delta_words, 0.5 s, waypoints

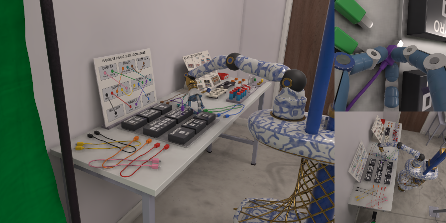R 187 557 1520, 17 67 -72, -77 -37 -52, 10, tips 0 -12 146, 9 5 145, -13 10 146. Base. Camera 1375, 0 34 94, 100 0 0

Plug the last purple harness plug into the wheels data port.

R up 23 near 1 tipaway 0 close 10t500506497i498500499m506493496 B500500500
